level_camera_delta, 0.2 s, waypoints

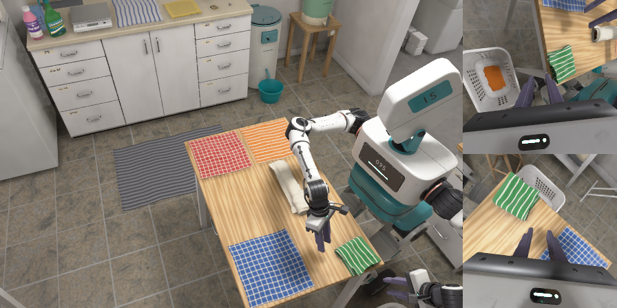R 346 1177 608, 24 94 -25, -62 -6 -79, 37. L 550 1197 462, -25 85 46, -24 -51 82, 30. Base. Camera 2077, 0 75 66, 100 -1 0

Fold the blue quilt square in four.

R493502504503504501500 L486501503494509503500 B500500500
